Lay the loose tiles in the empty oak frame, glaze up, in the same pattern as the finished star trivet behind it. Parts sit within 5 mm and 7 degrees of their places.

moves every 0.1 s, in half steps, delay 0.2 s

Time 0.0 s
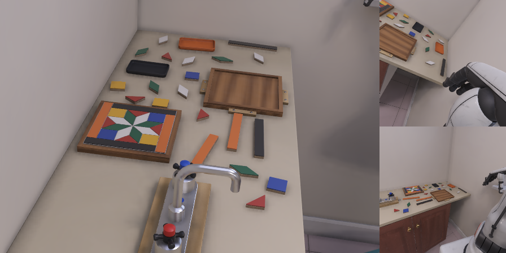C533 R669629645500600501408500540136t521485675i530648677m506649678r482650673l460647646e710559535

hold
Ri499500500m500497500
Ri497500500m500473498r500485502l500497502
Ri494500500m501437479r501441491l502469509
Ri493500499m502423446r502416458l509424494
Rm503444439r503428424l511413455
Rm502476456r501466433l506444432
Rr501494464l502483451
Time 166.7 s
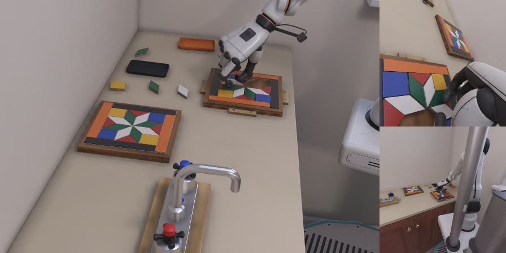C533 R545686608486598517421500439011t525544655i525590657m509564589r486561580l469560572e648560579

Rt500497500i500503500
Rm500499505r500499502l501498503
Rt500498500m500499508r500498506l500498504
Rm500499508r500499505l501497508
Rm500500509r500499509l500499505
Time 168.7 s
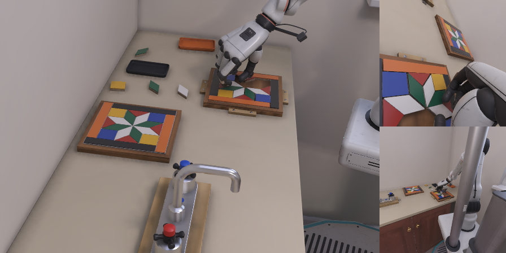C533 R545685608486598517421500439015t525541655i525592657m509561605r486557594l470555584e649560579

R428466492493498495500
R404474491492496494500
R394486492492496494500
R390492490491496495500
R390498490491496495500
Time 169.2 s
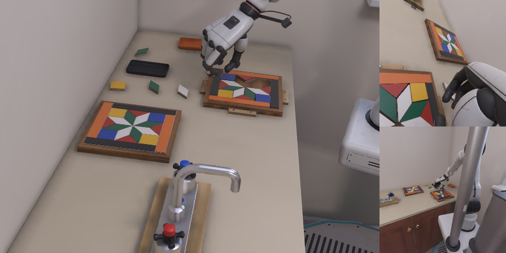C533 R528677606491599513422501437015t525541655i525592657m509561605r486557594l470555584e635564584

R390502490491496495500
R391508492492496496500
R396516491492496496500
R410528492493496498500
R428538492494498499500
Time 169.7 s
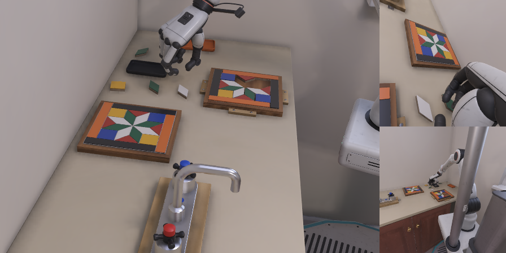C533 R499678603498600504425501434015t525541655i525592657m509561605r486557594l470555584e609580591

R456540498496498501500
R480534498
R496518501
hold
hold
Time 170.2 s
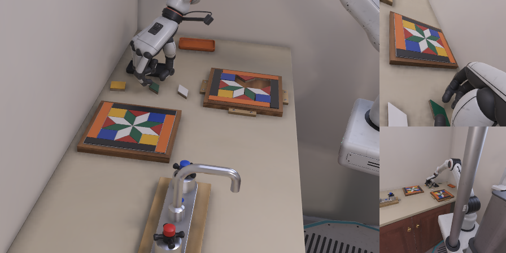C533 R485688602501600500426501433015t525541655i525592657m509561605r486557594l470555584e598591594

hold
R503510500
R504520502
R504516502
hold
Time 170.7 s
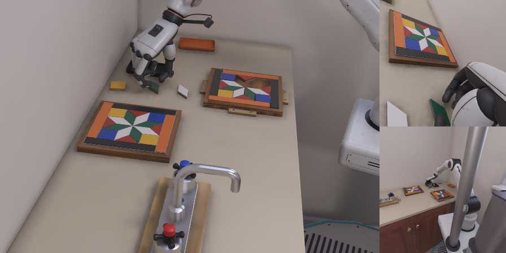C533 R485689602500600500426500433015t525541655i525592657m509561605r486557594l470555584e597592594

hold
Rt500503500i500497500
Rt500505500i500494500
hold
Ri501494500
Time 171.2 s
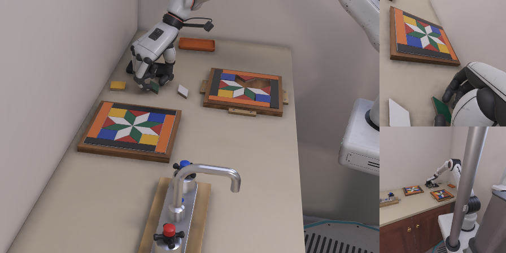C533 R485691602500600500426500433013t525542655i525591657m509561605r486557594l470555584e597592594

Rt500501498i501497498m500500499r500500499
R503500500t500505497i501494496m500500496r500500496l500501497
R503498500t501509496i501492495m500499495l501501496
R503490500m500500495r500500496
R503480500t501510496i501491496m500500495r500500496l501501496
